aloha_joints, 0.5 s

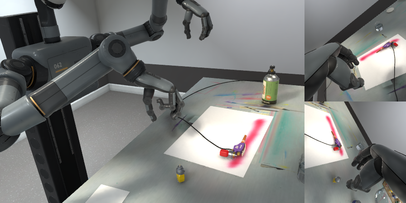R joints 56 58 -35 116 63 -80 25, 604 -130 215, 9 -7 -99, 83 55 3, 38, tips 17 19 124, 26 73 125, 6 74 125, -13 40 67. L joints 62 79 -21 114 83 -100 48, 543 274 357, -7 -4 -100, -100 -3 7, 37, tips 17 -19 124, 26 -72 125, 6 -73 125, -15 -73 121. Torso joints 520. Camera 937 -700 545, -50 77 -40, 86 50 -9
[1.090, 1.374, -0.367, 1.992, 1.452, -1.750, 0.846, 0.38, 0.017, -0.019, 0.124, 0.026, -0.072, 0.125, 0.006, -0.073, 0.125, -0.015, -0.073, 0.121, 0.971, 1.010, -0.614, 2.016, 1.107, -1.391, 0.428, 0.39, 0.017, 0.019, 0.124, 0.026, 0.073, 0.125, 0.006, 0.074, 0.125, -0.013, 0.040, 0.067, 0.520]

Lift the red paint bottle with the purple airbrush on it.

[1.116, 1.337, -0.397, 1.958, 1.461, -1.776, 0.878, 0.32, 0.017, -0.023, 0.124, 0.025, -0.070, 0.125, 0.006, -0.070, 0.125, -0.015, -0.071, 0.121, 1.032, 0.838, -0.738, 1.812, 1.145, -1.233, 0.025, 0.34, 0.017, 0.022, 0.124, 0.026, 0.071, 0.125, 0.006, 0.071, 0.125, -0.013, 0.040, 0.067, 0.520]
